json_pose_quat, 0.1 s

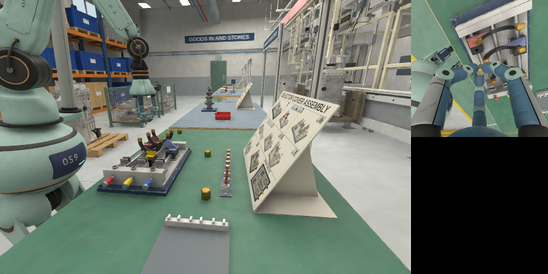R 305 145 971, 0 0 -100, 64 -77 0, 7, tips 0 -10 146, 11 6 146, -10 5 146. Base. Camera 646 -556 1120, -14 95 -29, 99 14 -2
{"arm": {"position": [0.305, 0.145, 0.971], "rotation": [0.001, 0.940, 0.341, 0.000], "gripper": 0.007, "thumb": [0.000, -0.010, 0.146], "index": [0.011, 0.006, 0.146], "middle": [-0.010, 0.005, 0.146]}, "base": [0.000, 0.000, 0.000]}

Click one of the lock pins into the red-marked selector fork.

{"arm": {"position": [0.302, 0.145, 0.929], "rotation": [0.000, 0.939, 0.343, -0.004], "gripper": 0.018, "thumb": [0.000, 0.012, 0.131], "index": [-0.017, -0.010, 0.124], "middle": [0.019, -0.010, 0.123]}}
